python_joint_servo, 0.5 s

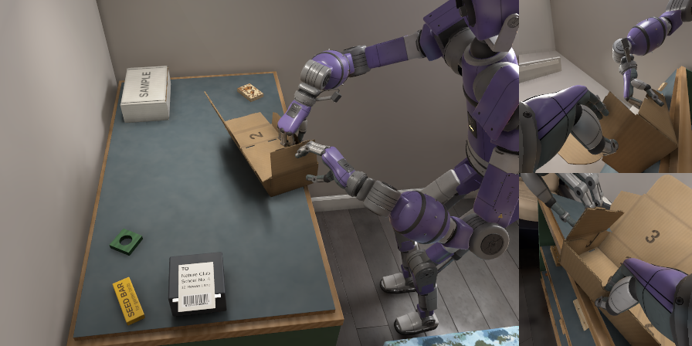R joints 80 32 -52 101 53 -77 18, 546 -58 916, -7 1 -100, 81 58 -5, 0, tips 22 38 124, 20 50 125, 5 46 121, -11 42 119. L joints 35 25 -4 114 86 -40 -67, 542 101 985, 70 -48 -53, -19 59 -78, 50, tips 15 -14 124, 21 -78 125, 4 -79 125, -12 -80 122. Torso joints 417. Base. Camera 772 963 1796, -9 -72 -69, -99 12 0
right.servo_j([1.403, 0.556, -0.900, 1.767, 0.927, -1.344, 0.320])
right.gripper.move(0.000)
right.move_thumb(0.022, 0.038, 0.124)
right.move_index(0.020, 0.050, 0.125)
right.move_middle(0.005, 0.046, 0.121)
right.move_ring(-0.011, 0.042, 0.119)
left.servo_j([0.612, 0.428, -0.072, 1.983, 1.496, -0.698, -1.175])
left.gripper.move(0.050)
left.move_thumb(0.015, -0.014, 0.124)
left.move_index(0.021, -0.078, 0.125)
left.move_middle(0.004, -0.079, 0.125)
left.move_ring(-0.012, -0.080, 0.122)
torso.move(0.417)
base.move(0.000, 0.000, 0.000)

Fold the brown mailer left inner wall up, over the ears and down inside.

right.servo_j([1.382, 0.552, -0.917, 1.744, 0.912, -1.324, 0.309])
right.move_thumb(0.022, 0.078, 0.100)
right.move_index(0.019, 0.026, 0.112)
right.move_middle(0.005, 0.041, 0.119)
left.servo_j([0.798, 0.431, -0.238, 1.875, 1.251, -0.788, -0.993])
left.gripper.move(0.051)
left.move_index(0.021, -0.080, 0.125)
